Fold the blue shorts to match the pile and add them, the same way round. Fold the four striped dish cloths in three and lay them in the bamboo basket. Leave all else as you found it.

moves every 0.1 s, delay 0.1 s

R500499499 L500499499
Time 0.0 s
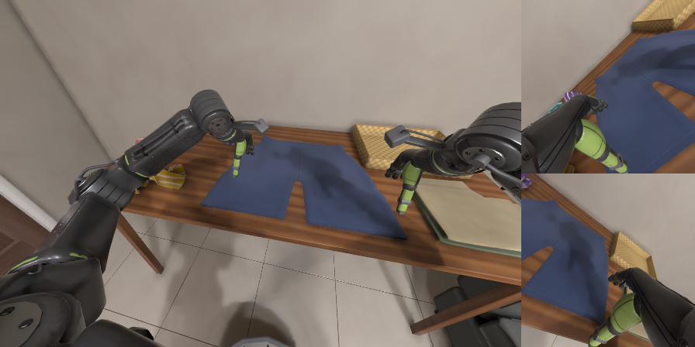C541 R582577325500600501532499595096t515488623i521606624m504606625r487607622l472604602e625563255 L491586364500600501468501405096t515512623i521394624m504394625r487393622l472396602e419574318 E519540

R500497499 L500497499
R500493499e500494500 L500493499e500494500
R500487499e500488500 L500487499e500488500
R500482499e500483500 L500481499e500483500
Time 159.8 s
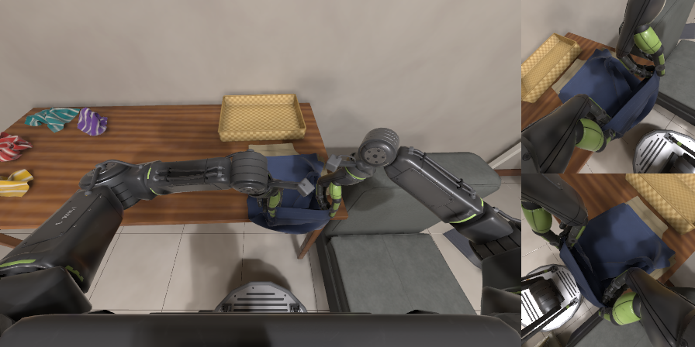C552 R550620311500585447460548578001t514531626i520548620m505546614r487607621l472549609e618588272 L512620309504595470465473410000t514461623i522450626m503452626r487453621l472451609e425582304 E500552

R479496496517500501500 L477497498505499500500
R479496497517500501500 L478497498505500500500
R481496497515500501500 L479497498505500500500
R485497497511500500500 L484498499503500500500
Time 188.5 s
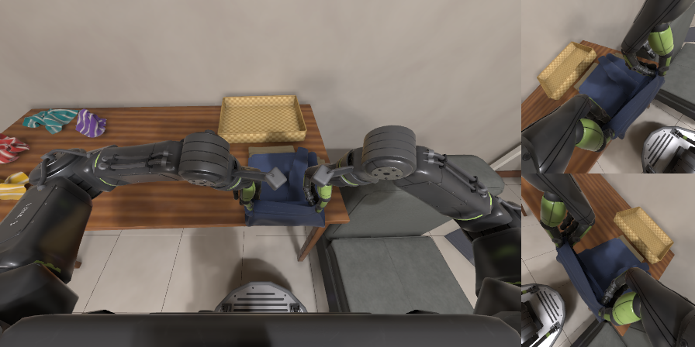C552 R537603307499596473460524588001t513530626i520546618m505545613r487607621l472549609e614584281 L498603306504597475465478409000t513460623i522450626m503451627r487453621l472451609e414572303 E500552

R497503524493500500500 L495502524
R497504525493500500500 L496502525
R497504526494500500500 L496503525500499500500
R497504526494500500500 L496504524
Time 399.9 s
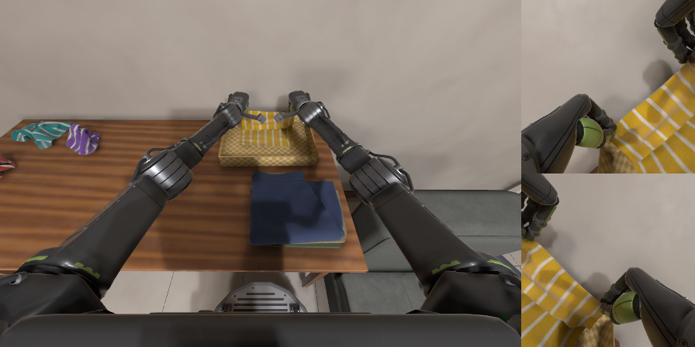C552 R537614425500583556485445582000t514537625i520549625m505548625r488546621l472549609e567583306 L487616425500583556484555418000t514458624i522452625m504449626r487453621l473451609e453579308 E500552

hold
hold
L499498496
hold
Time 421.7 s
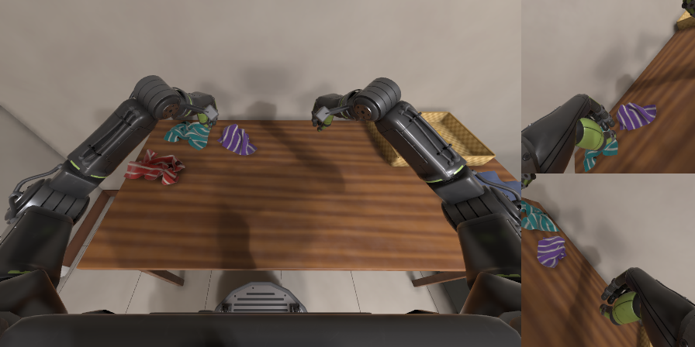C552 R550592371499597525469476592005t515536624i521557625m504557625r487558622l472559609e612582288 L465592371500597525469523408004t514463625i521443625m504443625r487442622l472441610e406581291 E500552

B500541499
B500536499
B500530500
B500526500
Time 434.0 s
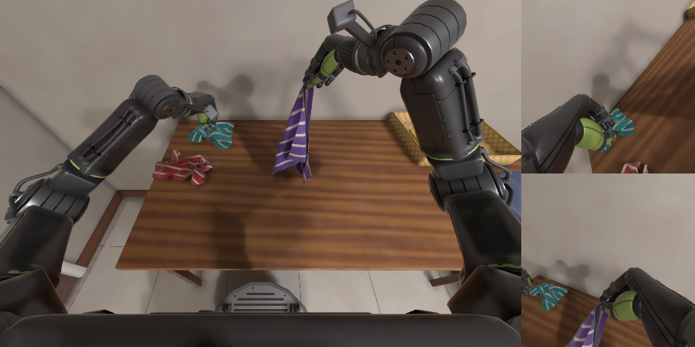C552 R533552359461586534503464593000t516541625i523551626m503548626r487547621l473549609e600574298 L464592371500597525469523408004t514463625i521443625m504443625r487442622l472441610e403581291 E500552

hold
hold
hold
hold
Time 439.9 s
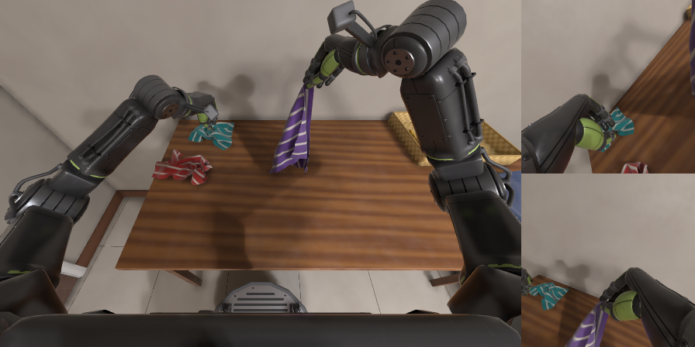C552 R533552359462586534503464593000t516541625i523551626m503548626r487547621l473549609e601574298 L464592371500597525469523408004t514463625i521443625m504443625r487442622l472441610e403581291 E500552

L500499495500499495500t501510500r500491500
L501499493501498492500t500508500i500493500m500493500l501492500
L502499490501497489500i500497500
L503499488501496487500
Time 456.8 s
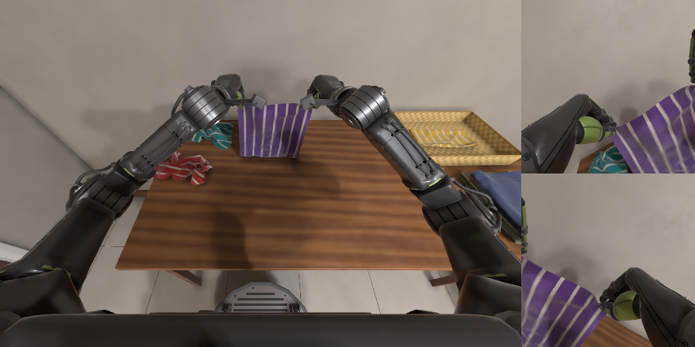C552 R541578376482583553498446584000t516541625i523551626m503548626r487547621l473549609e603588288 L489578376517583553499554416000t515458626i522447626m504452626r488453622l472451609e419588298 E500552

R499520476 L500519476
R499520477 L500520477
R500520477e509508482 L499520478e493511487
R500520478 L499521478e493510487
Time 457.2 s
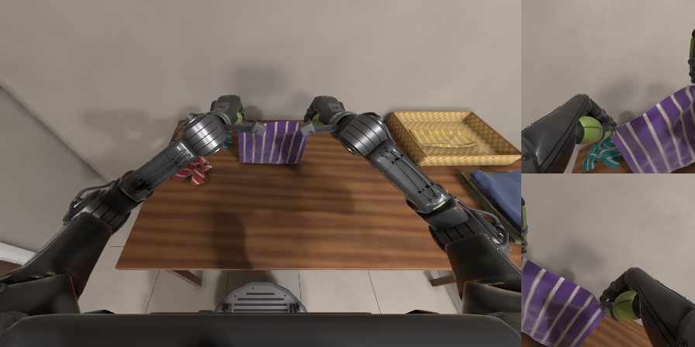C552 R541587366483583553498446584000t516541625i523551626m503548626r487547621l473549609e607594280 L489587366517583553499554416000t515458626i522447626m504452626r488453622l472451609e416594292 E500552

R500520478 L500521478e494512486
R499521478 L500521478e495513485
R499521478 L500520478e495512485
R499521478 L499521478e495512483
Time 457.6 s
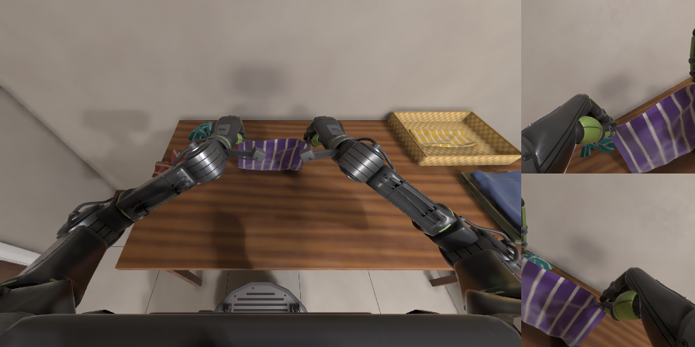C552 R541596357482583553498446584000t516541625i523551626m503548626r487547621l473549609e611598272 L489596357517583553499554416000t515458626i522447626m504452626r488453622l472451609e413600286 E500552

R500521478 L499521479e495512483
R500521478 L500521479e496511483
R500521478 L500521478e496511483
R500520479 L500521478e496510482
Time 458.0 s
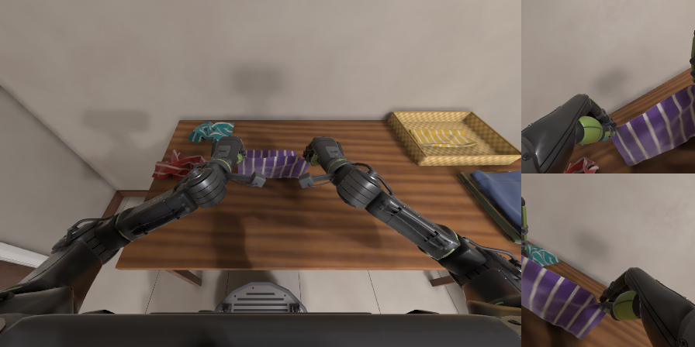C552 R541606348482583553498446584000t516541625i523551626m503548626r487547621l473549609e613601263 L489606348517583553499554416000t515458626i522447626m504452626r488453622l472451609e411605279 E500552

R500521478 L500521478e496510481
R499521478501500500500 L500521478501499500500e496509481
R499521478 L499522478
R500521478 L499521479
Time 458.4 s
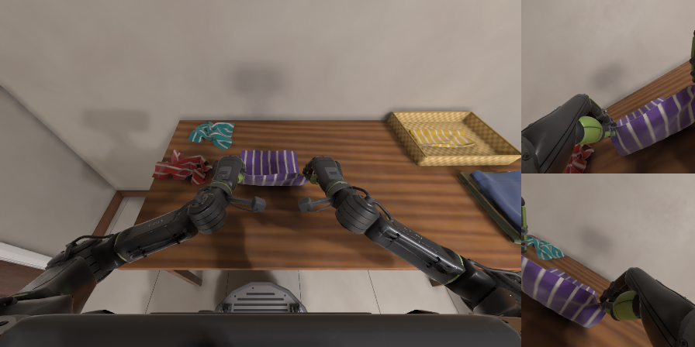C552 R541616339482583553498446584000t516541625i523551626m503548626r487547621l473549609e615604253 L489616339517583554499554416000t515458626i522447626m504452626r488453622l472451609e409609271 E500552

R500521478 L500521479
R500521479501500500500 L500521478501500500500
R500521479 L500521479
R500522479 L500522479
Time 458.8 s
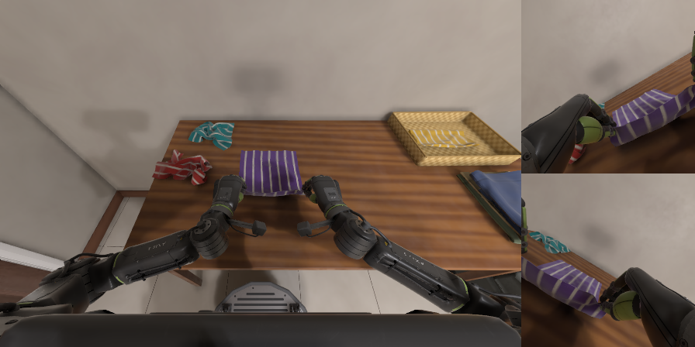C552 R541625330482582554498445583000t516541625i523551626m503548626r487547621l473549609e615606243 L489625330516582554499555417000t515458626i522447626m504452626r488453622l472451609e408613262 E500552

R500522479501500500500e500502479 L499522480501500500500e496504483
R499521480e500501480 L499522480e496503484
R499519481e499501481 L499520482e497503485
R500514486e498501486 L500514486
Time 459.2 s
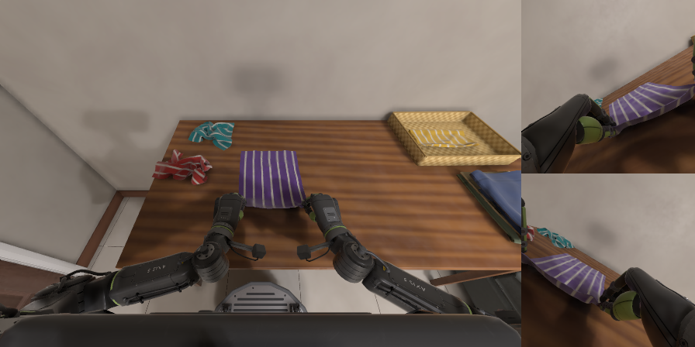C552 R541635321482582555498444583000t516541625i523551626m503548626r487547621l473549609e615607233 L489635321516582555499556417000t515458626i522447626m504452626r488453622l472451609e406615254 E500552

R500510491500501500500e499501491 L500509491
L500504496
R500501500500500500500
hold
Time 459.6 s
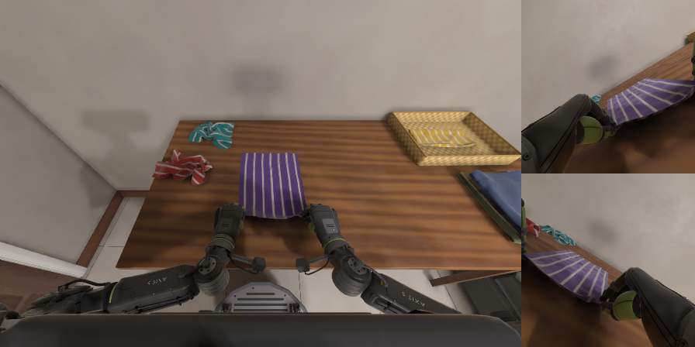C552 R541639317482581555499444583000t516541625i523551626m503548626r487547621l473549609e615607229 L489639317516582556499556417000t515458626i522447626m504452626r488453622l472451609e406616251 E500552

hold
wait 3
L500500501
R500500502 L500500502
hold
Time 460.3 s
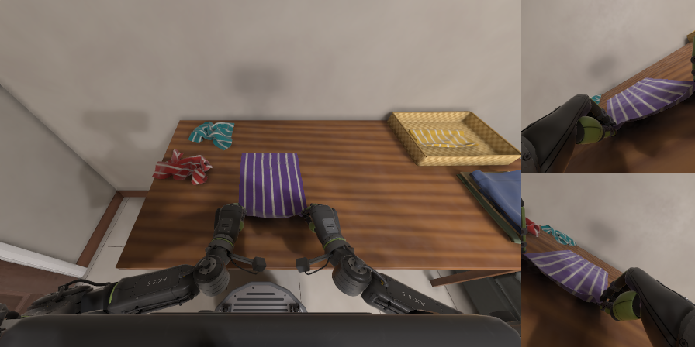C552 R541639317482581555498444583000t516541625i523551626m503548626r487547621l473549609e615607229 L489639317516582555499556417000t515458626i522447626m504452626r488453622l472451609e406616251 E500552

L499500501
hold
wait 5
R499500500t501518493i498490496m501495497r500501501l499501500 Lt502480493i498512495m500505497r500499500l500499501
Rt500507497i498498499m501503499r500507501l498507501 Lt501492497i499504498m500497499r500493500l499493501
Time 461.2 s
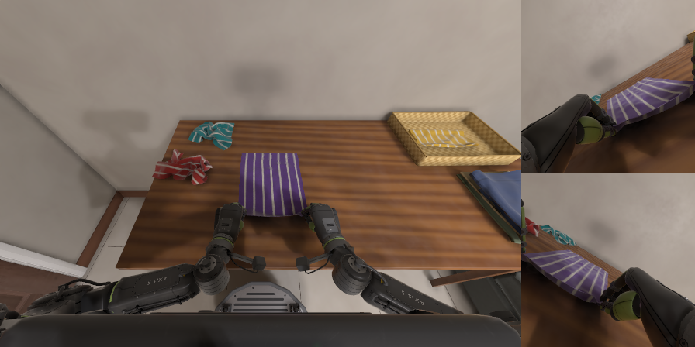C552 R541639318482581555498444583000t516541625i523551626m503548626r487547621l473549609e615607229 L489640317516582555499556417000t515458626i522447626m504452626r488453622l472451609e406616251 E500552

Rt500495499i499509500m500512500r500511500l499510500 L500500499t500506499i499494499m500489499r500489500l500489500
Rt499490499i499510499m500513500r500515501l500512500 Lt500512499i499492499m500487500r500486501l500488500
R500499499t500488500i499509499m500511499r500509500 Lt500513499i499492499m500489500r500491500
Rt500494501i500505500m500504500l501506500 Lt500508500i500495500m500495500l500495500
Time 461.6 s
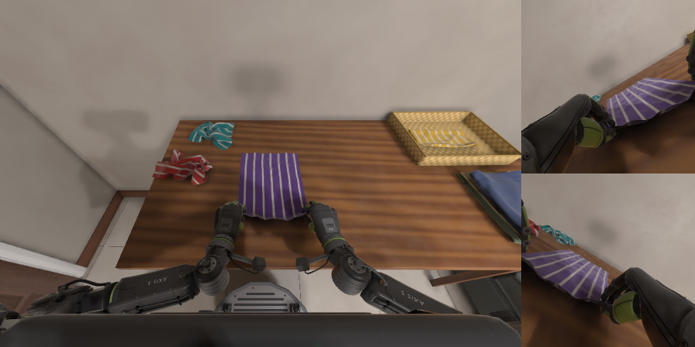C552 R541640318482581555498444583006t515537624i521558625m504558626r487558622l472559610e615607229 L489640317516582555499556417005t515462625i521442626m504442625r488442622l472440609e406616251 E500552

Ri500501501m500501500 Lt500502500i500499500m500499500
hold
Ri500499500
R500500500
hold
L500500500
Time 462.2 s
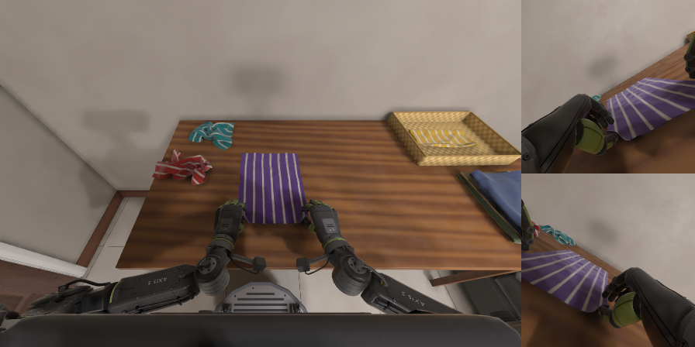C552 R541640317482581555498444583017t515531625i521562626m504563626r487562622l473565610e615607229 L489640317516582555499556417016t515469624i521438625m504437626r488437621l472435609e406616251 E500552

R499500500
hold
R500498499 L499498499
R500495498 L499495498
R500491497 L500492497
R500488496 L500489496
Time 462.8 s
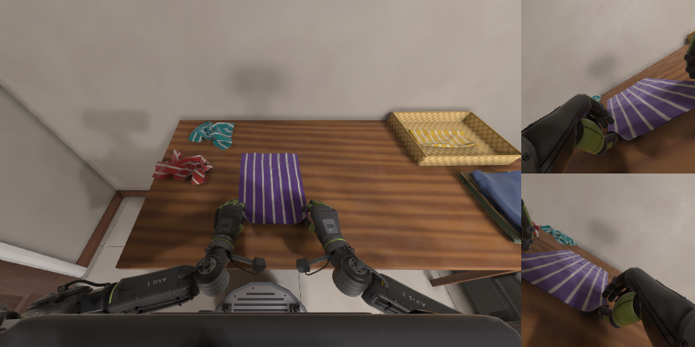C552 R541639317482581555498444583017t515531625i521562626m504563626r487562622l473565610e615607229 L489639317516582555499556417016t515469624i521438625m504437626r488437621l472435609e406616251 E500552

R499486495 L500486495
R499484495 L499484494
R500485495 L499485495
R500488496 L499488496
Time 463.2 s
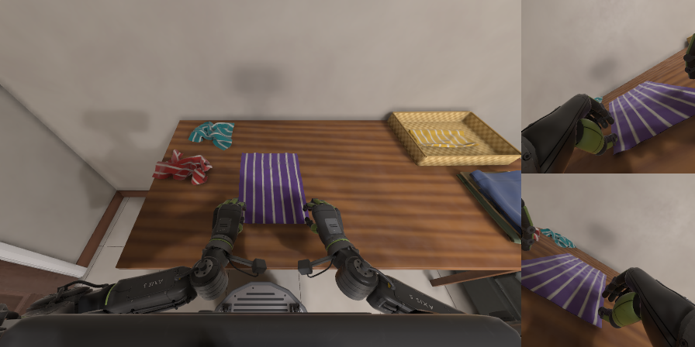C552 R541633315482581555499444583017t515531625i521562626m504563626r487562622l473565610e616605229 L489633314516582555499556417016t515469624i521438625m504437626r488437621l472435609e406616250 E500552

R500492497 L500492497
hold
L500499500
hold
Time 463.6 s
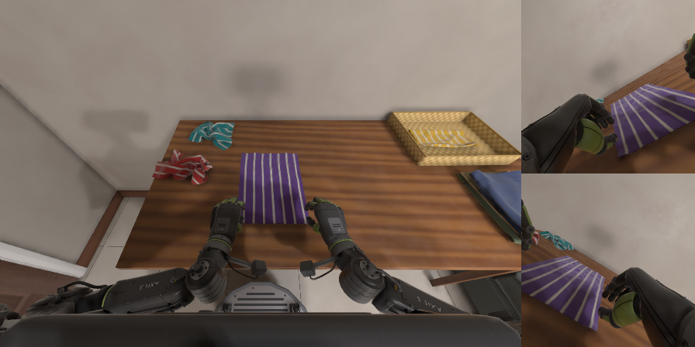C552 R541630313482581555498444583016t515531625i521562626m504563626r487562622l473565610e617604229 L489630313516582555499556417016t515469624i521438625m504437626r488437621l472435609e406616250 E500552

hold
R499499505498500499500t500490500i500511500m500510500r500511500l500510500 L500499505498500500500t500511500i500489500m500490500r500489500l500490500
R499499510495499498500 L500499510495501501500e501497514
R498499518490499497500l500508500 L500499518491502503500t500508500l501492500e503495523
R498499524486498495500 L499499524486502505500e506494530
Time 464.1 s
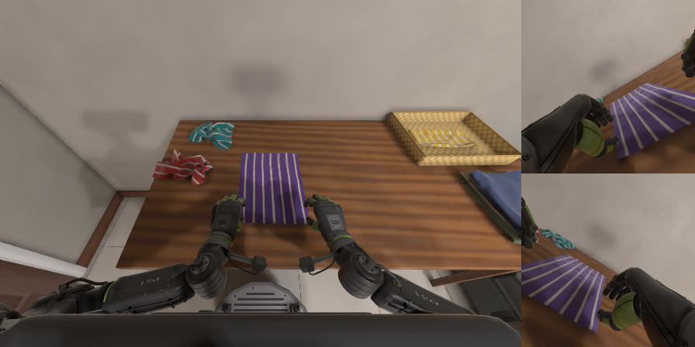C552 R541630315483583553497446584032t515524625i521570626m504570626r487571622l472573610e617605232 L489630315516583553498554416032t515477625i521429625m504430626r487429622l472428610e406616253 E500552

R497499527484498494500 L500499527484502506500e509492534
R497500527483498494500 L500500528483503506500
R497503527483498494500 L501502528483503505500
R497506526483498494500 L500506526483502505500
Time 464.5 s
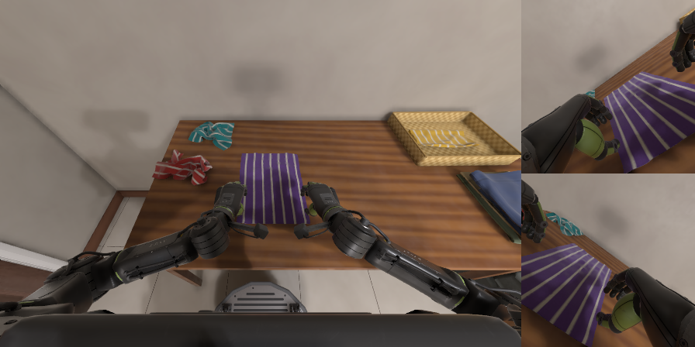C552 R540631325489594532492467594037t515521625i521573626m504573626r487573622l472575610e614606249 L489631325510594532492533406037t515479625i521427625m504427626r487426621l473425610e410613266 E500552

R497513524483498494500 L501513524483501505500
R497519522485499495500 L501519522484501505500
R498518516489500496500 L500518517489500504500
R499512509493500497500 L500512510493500503500
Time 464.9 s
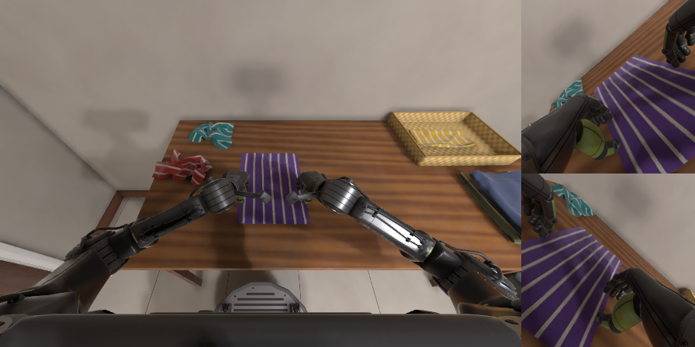C552 R539637335497600508488492599037t515521625i521573626m504573626r487573622l472575610e607607265 L489637335503600507488508401037t515479625i521427625m504427626r487426621l473425610e416609277 E500552

R500505503e498498508 L500505503
hold
R500499499500500500500
hold
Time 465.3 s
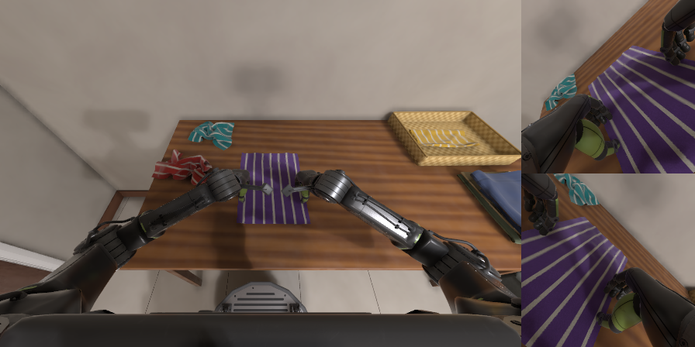C552 R539640337500600501488499599037t515521625i521573626m504573626r487573622l472575610e605606268 L489640338500600501488501401037t515479625i521427625m504427626r487426621l473425610e418609279 E500552

R499499500
hold
hold
hold
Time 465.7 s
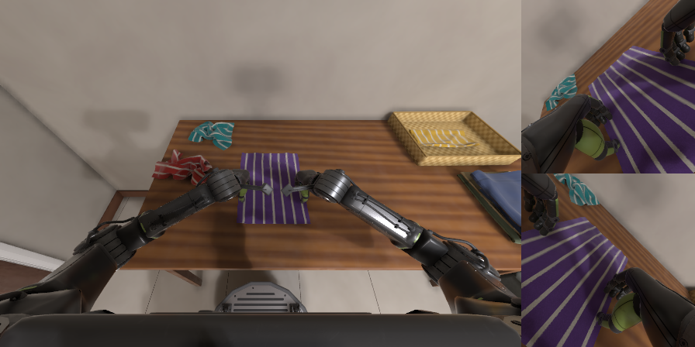C552 R539640338500600501488499599037t515521625i521573626m504573626r487573622l472575610e604606269 L489640338500600501488501401037t515479625i521427625m504427626r487426621l473425610e418609279 E500552

R499498498
L500500499
hold
R500499499
hold
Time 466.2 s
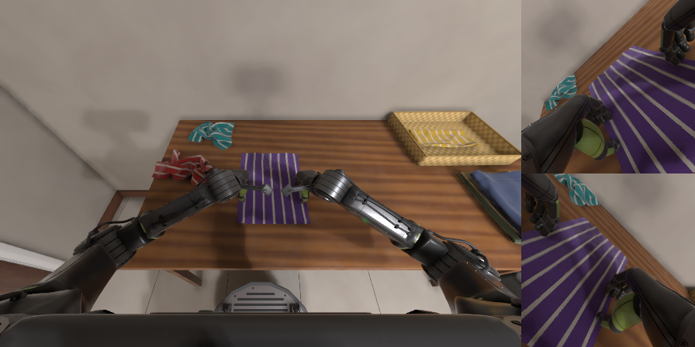C552 R539640337500600501488499599037t515521625i521573626m504573626r487573622l472575610e604606269 L489640338500600501488501401037t515479625i521427625m504427626r487426621l473425610e418609279 E500552

R500501499 L499500499
R501505499 L499503498
R501506498 L499504498499500500500
hold
L500500499500500500500
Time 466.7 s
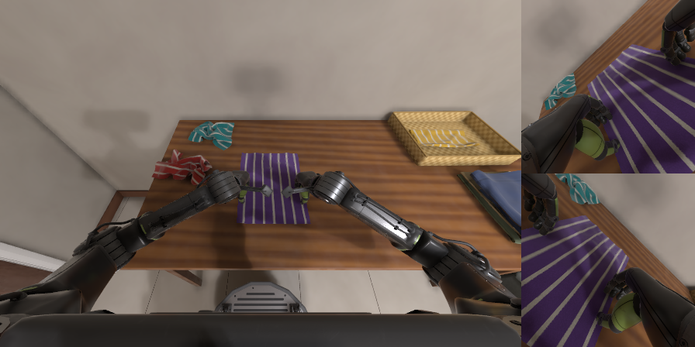C552 R539642337500600501487499599037t515521625i521573626m504573626r487573622l472575610e605606268 L489642337500600500488501401037t515479625i521427625m504427626r487426621l473425610e418609279 E500552

R500499500
hold
hold
R500500500 L500501499
R500502500 L500503500
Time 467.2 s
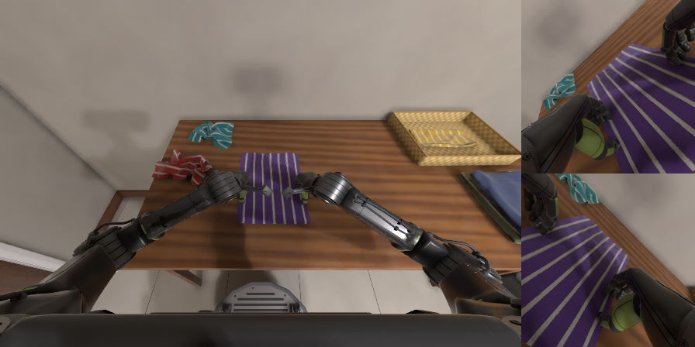C552 R540642337500600501488499599037t515521625i521573626m504573626r487573622l472575610e605606268 L489642337500600500488500401037t515479625i521427625m504427626r487426621l473425610e418609279 E500552

R499504499 L500504500
R499504499 L500505499
R500504499 L500504499
R500499499m500501500 L500497499
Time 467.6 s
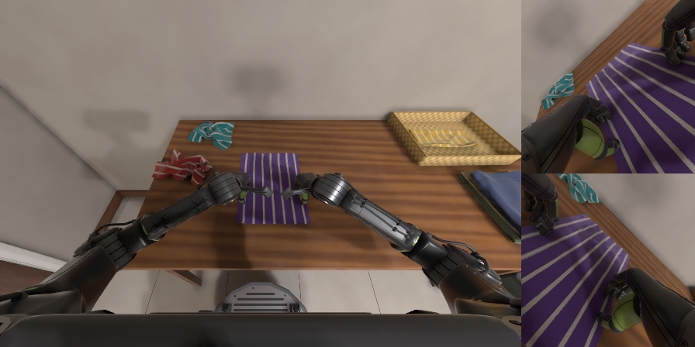C552 R539643337500600501487499599037t515521625i521573626m504572625r487573622l472575610e604607267 L489644337500600500488500401037t515479625i521427625m504427626r487426621l473425610e418610278 E500552

hold
hold
L499499499
hold
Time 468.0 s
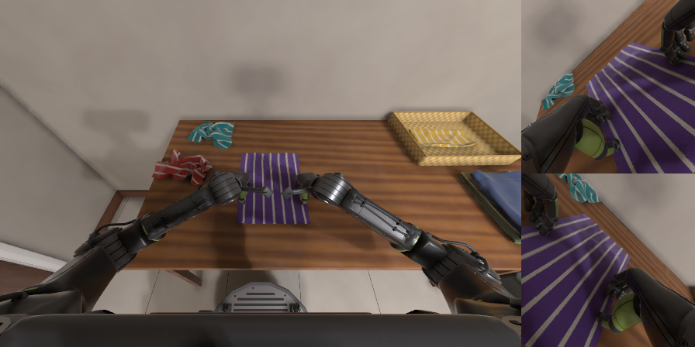C552 R539643337500600501488499599037t515521625i521573626m504573625r487573622l472575610e604607267 L489643337500600500488500401037t515479625i521427625m504427625r487426621l473425610e418610278 E500552

Rt500500499
hold
R500501499 L500501499
R500502499 L500502499
R500503499 L500503499
L500503500
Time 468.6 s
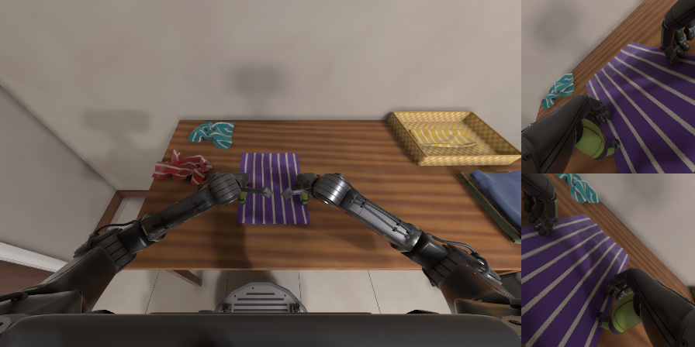C552 R540643337500600501487499599037t515521624i521573626m504573625r487573622l472575610e605607267 L489644337500600500488500401037t515479625i521427625m504427625r487426621l473425610e418610278 E500552

R500504498t500500501 L500504499
Lm500499500
R500503499 L499503499
Rm501500500
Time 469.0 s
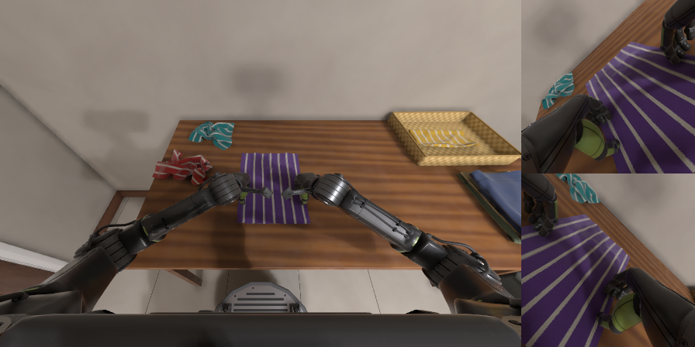C552 R540643338500600502488498599037t515521624i521573626m504573625r487573622l472575610e605607268 L489644338500600501488501401038t514480624i521427625m504427625r487426621l473425610e419610278 E500552

Lt501500500
Lt501499500
Rt500499500i500501499
hold
Rt500505500i500495500m499496500r500494500l500497500 Lt501495500i500505500m500504501r500505500l500504500
Ri500497500
Ri500497500m500496500r500494500l500496499 Lt500495500i500505500m500505500r500505500
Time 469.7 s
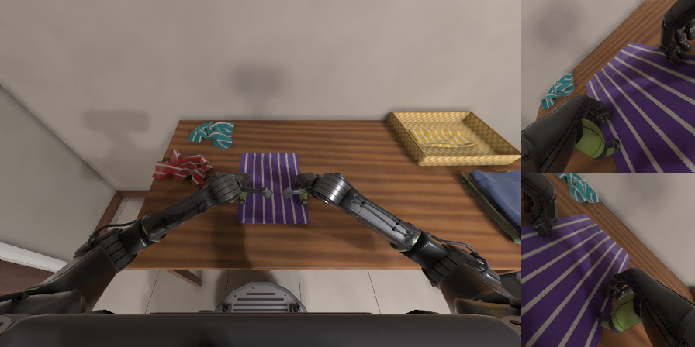C552 R540643338500600501488499599034t515522625i521571625m504571625r487570622l472574610e604607268 L489644338500600501488501401034t515478624i521429625m504429625r487429622l473427610e418610278 E500552

R500503499t500506499i500496500m500495500r500494500l500496499 Lt500495500i500505500m500505500r500505500l500505500
Rt500506499r500494500l500495500 Li500505500m500505500r500505500
Ri500496500m500495500r500494500l500495500 Lt500495500i500505500m500505500r500505500l500505500
Rt500504500i500496500m500496500r500494500l500495500 Lt500495500i500506500m500505500r500505500l500506500
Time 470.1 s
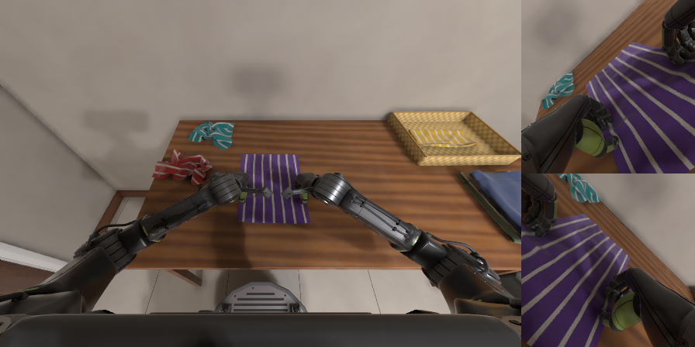C552 R539643338500600501487499599025t515526624i521567625m504565625r487562622l472568609e604607268 L489644338500600501488501401024t515474625i521435626m504435625r488436622l473432610e418610278 E500552

Ri500496500m500496500r500494500l500495500 Lt500494500i500506500m500505500r500505500l500506500
Rt500504500i500496500m500496500r500494500l500495500 Lt500494500i500506500m500505500r500505500l500506500
Rt501505500i500496500m500496500r500494500l500495500 L499502499t500494500i500506500m500505500r500505500l500506500
Rt501505500i500496500m500496500r500494500l500495500 Lt501494500i500506500m500505500r500505500l500506500
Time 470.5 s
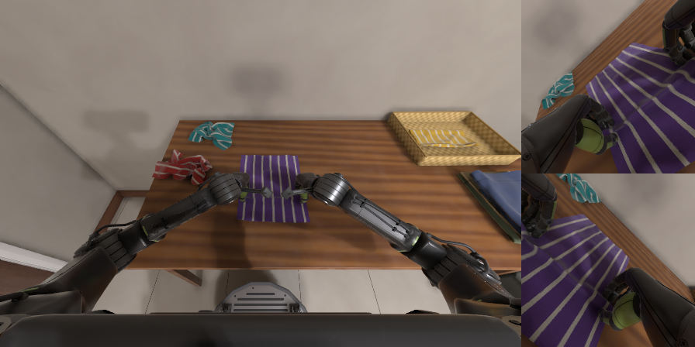C552 R539643338500600501487499599018t514528624i521562625m504560625r487555622l472561609e604607268 L489644338500600501488501401012t514468625i521442626m504441625r487442622l472440610e418610278 E500552

Rt501505500i500496500m500496500r500494500l500495500 L500503500t501493500i500507500m500505500r500505500l500506499
Rt500506500i500496500m500495500r501495499l500495500 Lt501496499i500507499m500506500r500505500l500506499
Rt500506500i500495500m500495500l501495500 Lt501497499i500507498m500506499r500505500l500506500
Rt500502500i500495500m500495500l501495500 L499503499t501488497m501503498r500506500
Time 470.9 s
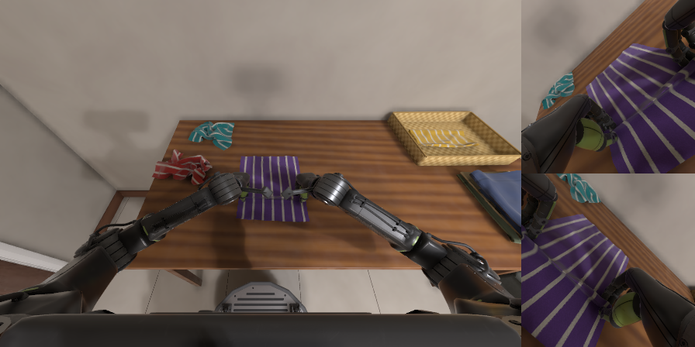C552 R539643338500600501487499599010t515532625i521557625m504555625r488548622l472555609e604607268 L489644338500600501488501401006t515468626i521449626m504445626r487448622l472448609e419610279 E500552

Ri500494500m500494500l500495500 L499503499500500500500t501481495i499506498m501504498
Ri500494499m500494499 Lt502475492i499508496m501505497
R500503499500500500500i500493498m500494499l500498500
Rt501508498i500497499m500499499 Li499509496
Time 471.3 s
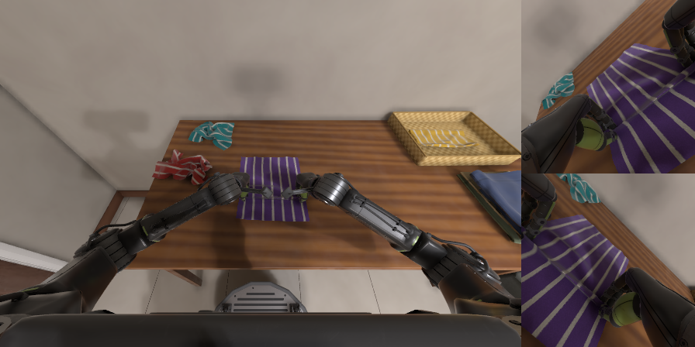C552 R539643338500600501487499599004t514532625i521551625m504549625r488547621l472549609e604607268 L489644338500600501488501401003t515465625i522450625m504444626r487453622l472451609e418610278 E500552

Rt502514496i499496498m500499499 Lm500507497
Rt502520494i499493497m501498498 L500503499
Rt502520493i499492497m501496498
R501503500
hold
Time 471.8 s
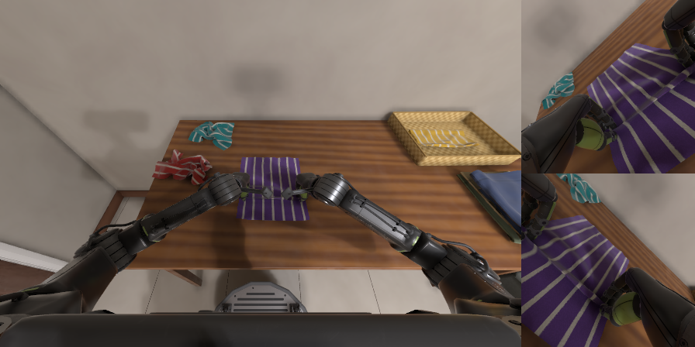C552 R539643338500600501487499599000t515535624i521550625m504549625r488547621l472549609e604607268 L489644338500600501488501401002t515464625i522450625m504444626r487453622l472451609e418610278 E500552

hold
hold
Ri499491496
hold
hold
hold
hold
R501504499
hold
R501503499
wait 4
R501504500
hold
hold
hold
R501498500 L499497500
R501492500 L499490500
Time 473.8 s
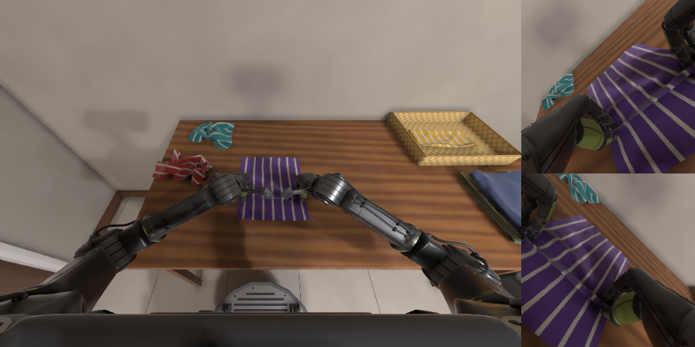C552 R539643338499600501487499599000t514536624i521551625m504549625r488547621l472549609e605607268 L489644338500600501488501401002t515464625i522450625m504444626r487453622l472451609e419610278 E500552

R500480502502499500500 L499479502501501500500
R499469504 L500469503502501500500
R499464505502499500500 L499464504503501501500
R499464506502499499500 L499463506503501501500
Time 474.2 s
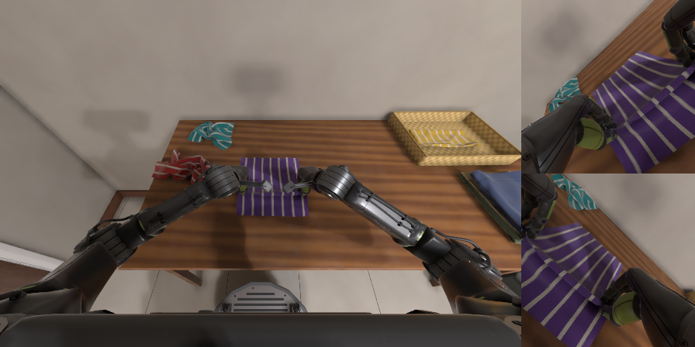C552 R539634339500600503487497599000t514536624i521551625m504549625r488547621l472549609e605605270 L489634339500600503487503401000t516463625i522450625m504445625r487453622l472451609e418608280 E500552

R499465508503499499500 L499464508503501500500
R498465509504499500500 L499465509503501500500
R498465511505500500500 L498465511504500500500e501485516
R498465514505500500500 L498465513505500500500
